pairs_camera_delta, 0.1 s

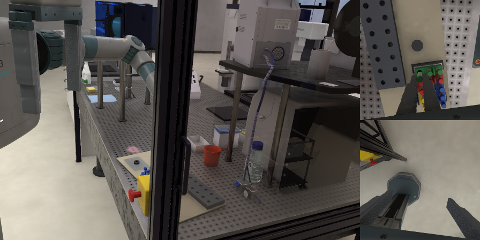R -208 -44 521, -7 94 34, -14 33 -94, 128. L -53 203 1316, -7 94 34, -82 14 -55, 12. Base. Camera 1597, 7 -94 -34

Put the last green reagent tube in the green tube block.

R: position x=+1 y=+0 z=+0 rotation rx=+0.0 ry=+0.0 rz=+0.1 | L: position x=+0 y=+22 z=+8 rotation rx=+0.0 ry=+0.1 rz=-0.1 grip=-12 | base forward=+0 left=+0 turn_left=+0.0
